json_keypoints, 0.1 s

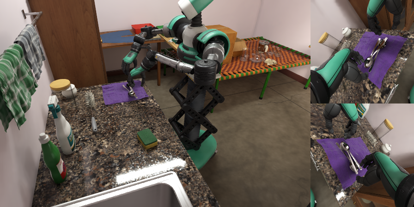R 435 -80 235, 0 0 -100, 86 51 1, 36, tips 15 22 124, 21 72 126, 4 72 126, -12 73 122, -28 75 109. L 436 86 234, 0 0 -100, -87 50 0, 36, tips 15 -21 124, 21 -73 125, 4 -72 125, -12 -73 122, -28 -74 110. Base. Camera 668 1126 826, -26 -78 -57, -95 32 -1
{"right": {"points": [435.0, -80.4, 354.8, 411.6, -94.2, 234.7, 459.3, -65.9, 235.0], "thumb": [14.7, 21.5, 124.4], "index": [21.0, 71.8, 125.5], "middle": [4.1, 72.2, 125.6], "ring": [-12.0, 72.7, 121.5], "little": [-27.8, 74.9, 109.2]}, "left": {"points": [435.9, 86.0, 354.1, 411.7, 99.8, 234.0, 460.7, 71.9, 234.2], "thumb": [14.7, -21.0, 124.1], "index": [21.3, -72.6, 125.3], "middle": [3.9, -72.1, 125.1], "ring": [-12.4, -73.0, 121.6], "little": [-27.9, -74.3, 109.5]}, "base": [0.0, 0.0, 0.000]}

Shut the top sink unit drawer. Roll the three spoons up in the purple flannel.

{"right": {"points": [431.2, -80.0, 347.5, 407.5, -93.9, 227.4, 455.6, -65.3, 227.6], "thumb": [14.9, 21.8, 124.4], "index": [21.0, 72.0, 125.6], "middle": [4.2, 72.4, 125.7], "ring": [-12.0, 72.6, 121.6], "little": [-27.7, 75.3, 109.0]}, "left": {"points": [433.3, 85.5, 346.8, 408.9, 99.4, 226.7, 457.9, 71.5, 226.8], "thumb": [14.9, -21.0, 124.1], "little": [-27.8, -74.5, 109.5]}}
